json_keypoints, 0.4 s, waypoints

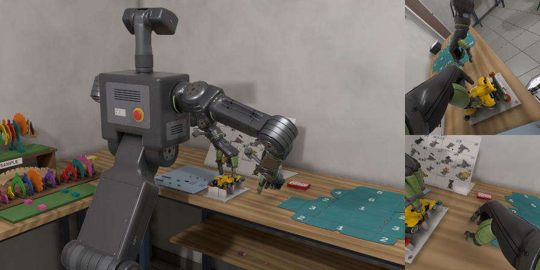R 340 -309 47, 20 48 -86, 98 -13 15, 17, tips 15 24 124, 15 70 125, 7 44 74, -10 40 66, -21 39 60. L 333 -147 85, 1 -1 -100, 1 100 -1, 24, tips 14 -21 127, 14 -76 128, 6 -44 74, -10 -40 66, -22 -40 59. Base. Camera -1182 -1092 664, 80 56 -23, 57 -82 0
{"right": {"points": [316.6, -365.9, 150.0, 322.2, -306.2, 44.4, 358.7, -311.1, 50.2], "thumb": [15.4, 24.3, 124.2], "index": [15.2, 69.5, 125.2], "middle": [6.6, 43.6, 74.0], "ring": [-9.7, 39.7, 66.4], "little": [-21.4, 39.3, 59.6]}, "left": {"points": [331.2, -145.7, 204.5, 333.2, -125.0, 84.3, 332.6, -169.1, 84.8], "thumb": [14.2, -20.8, 126.6], "index": [14.3, -76.1, 127.9], "middle": [6.4, -44.0, 74.0], "ring": [-9.6, -40.3, 66.3], "little": [-21.8, -39.6, 59.0]}, "base": [0.0, 0.0, 0.000]}

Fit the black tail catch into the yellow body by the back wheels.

{"right": {"points": [316.4, -366.0, 149.9, 321.8, -305.9, 44.4, 359.1, -311.1, 50.3], "thumb": [15.1, 23.8, 124.2], "index": [15.1, 69.6, 125.3], "middle": [6.5, 42.8, 73.3], "little": [-21.4, 39.3, 58.9]}, "left": {"points": [330.6, -145.6, 204.0, 333.0, -101.0, 83.5, 331.7, -192.9, 84.6], "thumb": [15.2, 12.1, 122.6], "index": [15.3, -106.0, 123.9], "middle": [6.4, -43.9, 74.0], "ring": [-9.6, -40.4, 66.4], "little": [-20.8, -38.6, 60.0]}, "base": [-0.1, 0.0, 0.000]}
